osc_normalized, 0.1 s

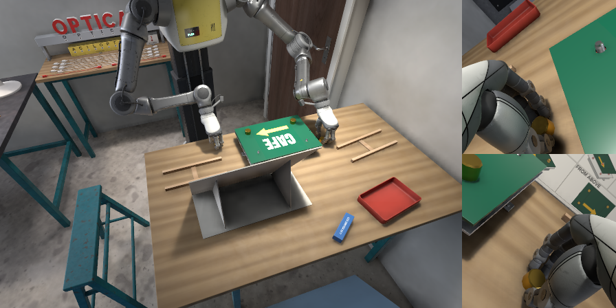R 480 -119 17, 0 0 -100, 99 -14 0, 21, tips 15 31 134, 25 69 135, 6 68 135, -11 47 60. L 701 315 18, 0 0 -100, -100 2 0, 21, tips 15 -31 134, 26 -67 135, 6 -69 135, -11 -47 60. Base. Camera 1284 -437 819, -63 30 -71, 47 88 -4

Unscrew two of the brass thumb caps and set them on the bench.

[0.000, 0.000, 0.000, 0.000, 0.000, 0.000, 0.58, -0.003, -0.011, -0.001, 0.001, 0.011, 0.001, 0.000, 0.007, 0.001, 0.000, 0.000, 0.000, 0.000, 0.000, 0.000, 0.000, 0.000, 0.000, 0.58, -0.002, 0.011, -0.002, 0.001, -0.012, 0.001, 0.000, 0.000, 0.000, 0.000, 0.000, 0.000, 0.000, 0.000, 0.000]
